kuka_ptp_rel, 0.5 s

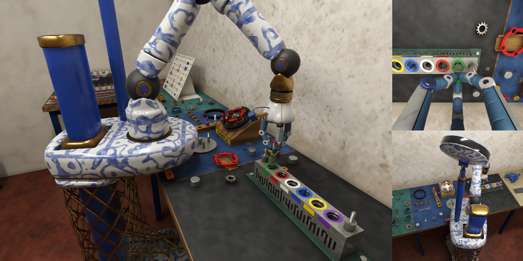R joints -11 30 -34 112 23 46 -116, 465 -123 158, -1 0 -100, 18 98 0, 5, tips 0 -9 146, 10 6 146, -9 5 146. Torso joints 578. Base. Camera 219 -753 509, 1 91 -41, 100 -2 -4

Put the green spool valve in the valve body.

PTP_REL {A1 0.17, A2 2.43, A3 0.12, A4 0.09, A5 2.56, A6 -1.76, A7 -1.91}
GRIP(0.0)
